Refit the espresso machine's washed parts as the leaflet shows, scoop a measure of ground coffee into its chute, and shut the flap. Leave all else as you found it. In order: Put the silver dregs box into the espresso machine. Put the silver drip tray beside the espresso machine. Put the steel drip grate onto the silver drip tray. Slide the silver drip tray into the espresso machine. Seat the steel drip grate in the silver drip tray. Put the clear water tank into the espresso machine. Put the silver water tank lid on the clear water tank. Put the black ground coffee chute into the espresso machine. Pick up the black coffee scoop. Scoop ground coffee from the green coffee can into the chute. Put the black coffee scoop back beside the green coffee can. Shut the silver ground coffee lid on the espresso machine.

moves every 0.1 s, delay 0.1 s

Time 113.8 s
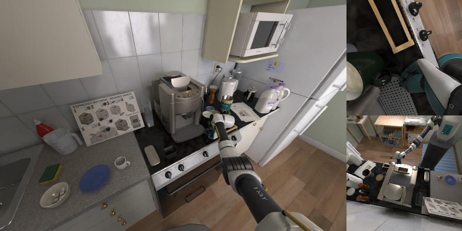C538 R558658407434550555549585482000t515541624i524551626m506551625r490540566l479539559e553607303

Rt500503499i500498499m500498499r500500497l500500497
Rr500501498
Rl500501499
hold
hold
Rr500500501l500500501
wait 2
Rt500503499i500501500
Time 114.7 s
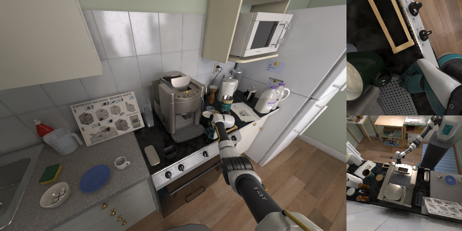C538 R558658407434550555549585482000t514540624i523548625m507550625r490541563l478540557e553607303

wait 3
Rt501504498
Rr500500499
Rt501505498l501500499
R499499494501498498500t500504499i501502500
R500499492505495493500t500499500i501507502m500504500r500500501l500499501
R500500490508491489500t500494500i502511501m500509500r499500502l500500502
R498501491509489486500t500491500i501512500m500511500l500500502
R496501496509489486500i500511500r500500502l500500502
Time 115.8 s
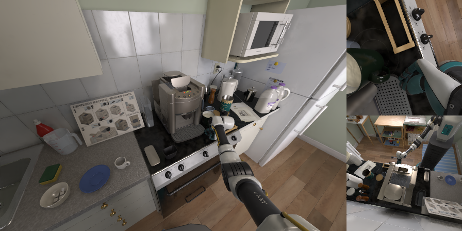C538 R558658405434553553559581492003t514537624i524554626m507556625r490541563l479540558e553611299

R494502499508490488500t501497501i499506500r500500502
R494502501506493491500
R496500502504496495500
R498500501
R499499500
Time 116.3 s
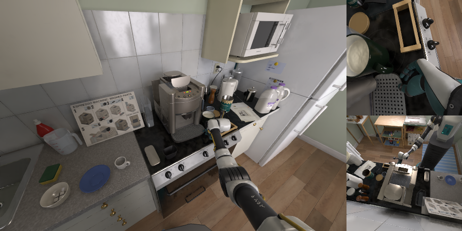C538 R557659406436558551570570508015t515532625i524562626m507561625r490541566l478540559e551615296

hold
hold
R498499496
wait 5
R499499497
hold
hold
hold
R498500498
R497500498
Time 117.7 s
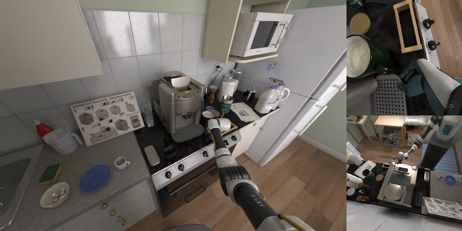C538 R557659407436557551570571508015t515532625i524562626m507561625r490541566l478540559e550614297

R496500498
hold
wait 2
R497499497
R496500498
Ri500499499
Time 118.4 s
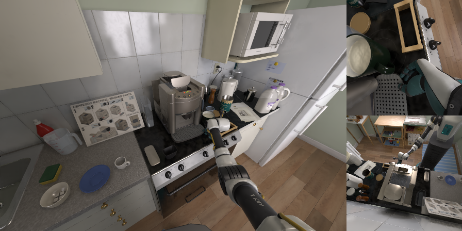C538 R556660407436557551570571508015t515532625i524562626m507561625r490541566l478540559e550614297

hold
R498498497500500500500
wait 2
R499499496
Rt500507499i500501500m500496500
hold
Rm500496500
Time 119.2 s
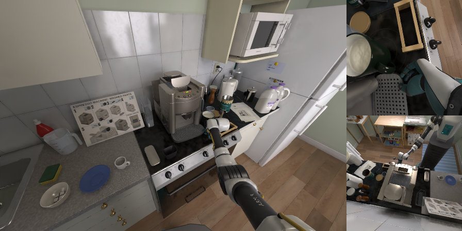C538 R556660408436557551570571508011t515535624i524563625m507559625r490541566l478540559e549614298

Rt500504500i500501500m500496500
Rm500496500
Rt499503500m500496500
Rt499498500m500495500
Rt500503499i500499500m500500499
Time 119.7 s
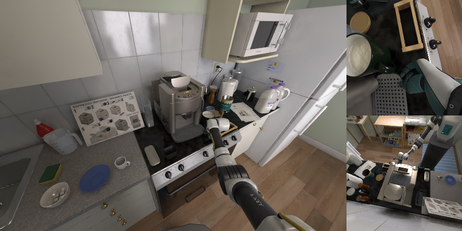C538 R556660408436557551570571508004t515540624i524564625m507553625r490541566l478540559e550614298

Rt500505498i500498500m499500499r500500497l501500498
Rt500505499
Rr500500497l500500497
Rr500501497
Rl500500498
Ri500498499
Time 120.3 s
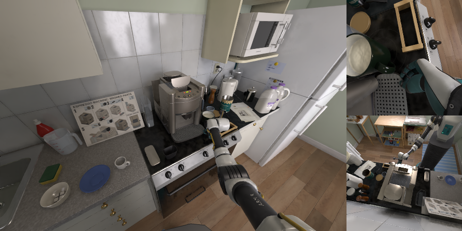C538 R556660408436557551570571508001t516541624i524563625m506553624r490541561l478540556e550614298

R498499497
R498498497i500499500
R498497497
R498496497
R498496497i499498499
hold
R498498497m501499500
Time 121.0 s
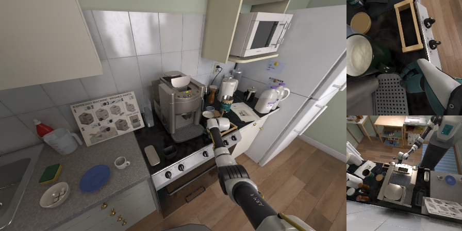C538 R556659408436557551570571508000t515543624i524562625m506553624r490541560l478540555e550614298

Ri500499500
Rm500499500
Rt500502499
Rm500498499l500501499
Rt500502499i500499500
Rt500498500m500501500r500500501l501500501
Rt499492501i500501500m500506500r500499503l500500502
Rt499488501m500509500r500499505
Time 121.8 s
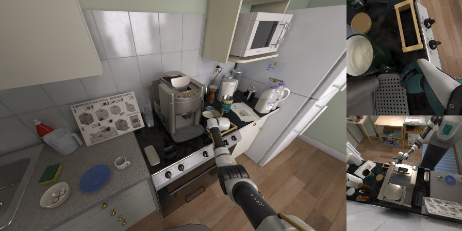C538 R556658408436557551570571508000t516543623i523561625m506554625r490541561l479540555e550614298

Rm500508501r500498503l500500502
Ri501501501r500500502
R499499496t500497500r500500501l500500502
R499499494
R500498492499501501500r500500501l500500501
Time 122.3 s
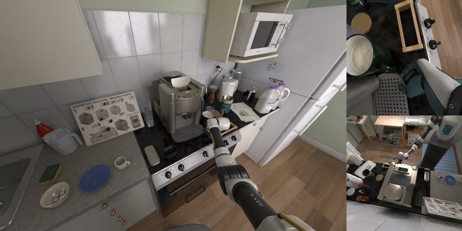C538 R556658407436557551570571508017t515531624i524563626m506562626r490540565l478540558e550614298

R499498487498506504500l501499501
R497497483497511507500
R491498481496514508500
R486498484496515509500
R480500485496516510500
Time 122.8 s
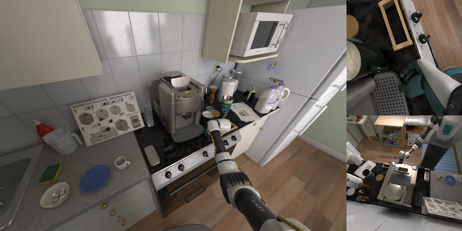C538 R555657402440554558563577494017t515531624i524563626m506562626r490540566l479539559e551618293

R478501487496516510500
R477501487496516509500
R478501487496516509500
R478501487497516509500
R477502487497516510500
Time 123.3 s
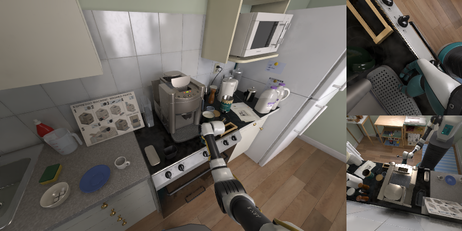C538 R545657396450549571545585473017t515531624i524563626m506562626r490540566l479539559e546624288

R477501488496516509500
R477501488496515509500
R477501491497513508500
R479502494498510506500
R482501499499506503500
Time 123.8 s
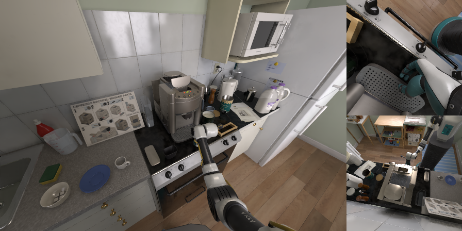C538 R535658392462547580523588459017t515531624i524563626m506562626r490540566l479539559e539627284

R486501502
R492501502500500500500
hold
hold
hold
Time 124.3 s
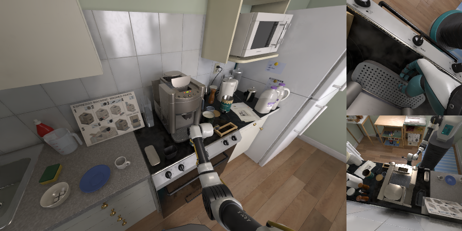C538 R531658393464547581519588457017t515531624i524563626m506562626r490540566l479539559e535626284

R498500498
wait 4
R498500498
hold
hold
R497500500
R496500502
R496500503
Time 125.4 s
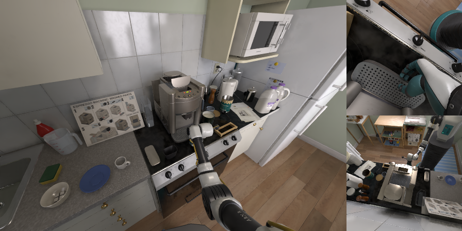C538 R531658393464547581519588457017t515531624i524563626m506562626r490540566l479539559e534626284

R497500502
R497499501
Rm500500499
R498500499i499499499
hold
hold
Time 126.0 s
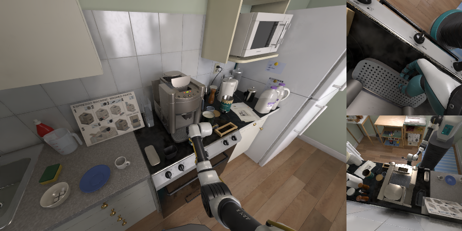C538 R530658395464547581520588457018t515531624i524563625m506563625r490540566l479539559e533625286

hold
R500500496
R501500494
R501499493
R500498494
R498499497
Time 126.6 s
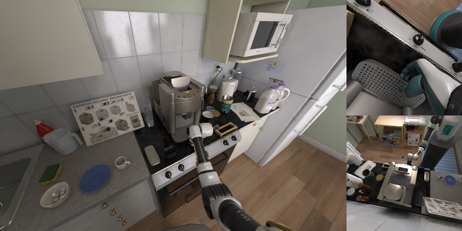C538 R531658393464547581519588457017t515531624i523563625m506563625r490540566l479539559e534626285

R497500501
R496500503
R497500502
R497500501
Ri501500500
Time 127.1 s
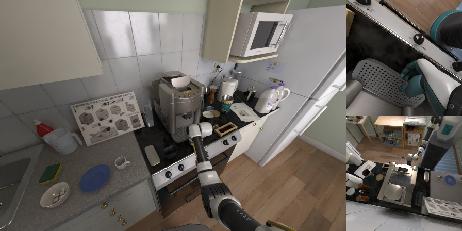C538 R530658394464547581520588457018t515531624i523563625m506563625r490540566l479539559e534626285

Rm500499500
R498499499m500499501
Ri500499501
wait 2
R498498499i499498499m500498499
R499496498
R499495498
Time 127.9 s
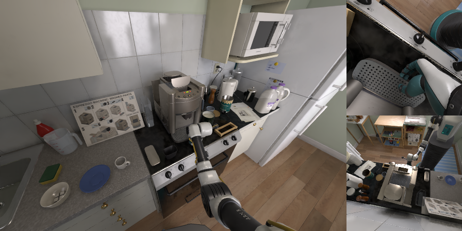C538 R530658395464547581520588457018t515531624i524564626m506564626r490540566l479539559e533625286

R499497498
R498498499
R497499500m499500500
R497500501m499500500
R497501501
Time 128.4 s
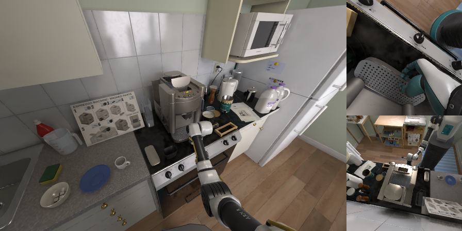C538 R530656395464547581520588457017t515531624i523563625m506563625r490540566l479539559e533625286

Rm501500500
R497500500m501500500
hold
hold
R498500498
R499500496
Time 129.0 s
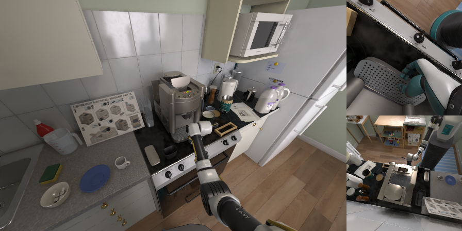C538 R530656396464547581520588457017t515531624i523563625m507563625r490540566l479539559e533625287

R500500494
R501500493
R501500494
hold
R498500500
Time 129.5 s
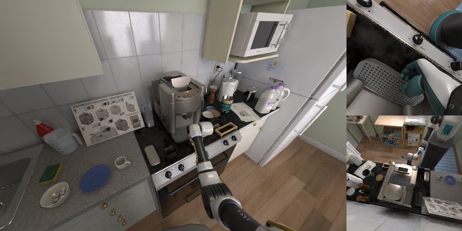C538 R531656394464547581519588457017t515531624i523562625m507563626r490540566l479539559e534626285

R496500502i500501500
R496499503
R496500503
hold
hold
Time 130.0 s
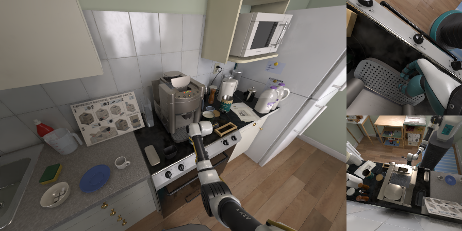C538 R530656395464547580520588457018t515531624i523564625m507564625r490540566l479539559e533625287

Ri500499500
Rm499498500
Ri500498500
R497499500
hold
hold
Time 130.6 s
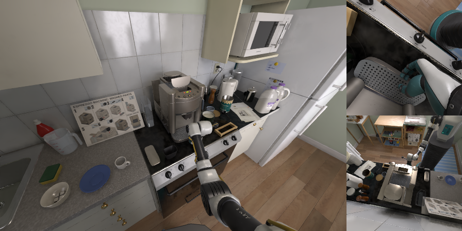C538 R530656395464547581520588457018t515531624i524563626m506563626r490540566l479539559e533625287

R497500500
R497500501m501499499
R496500502
Ri500498499
R496500502
hold
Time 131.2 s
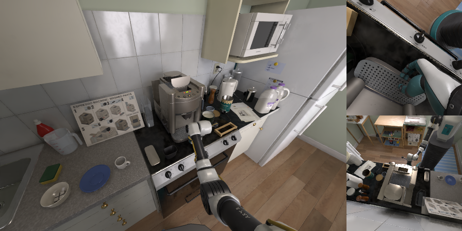C538 R530656396465547581520588457018t515531624i524564625m507563625r490540566l479539559e532624288

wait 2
R497499498
R499499495
R500499493i499497499m499500500
R502499492i499498500
R501498493i500499500
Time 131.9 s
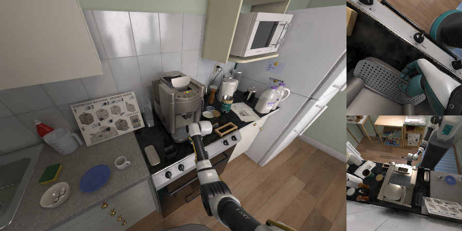C538 R530656395464547581520588457017t515531624i524562625m506563625r490540566l479539559e533625286

R500497495
R498497500i500501500
R497499503
R496500504
R495501503
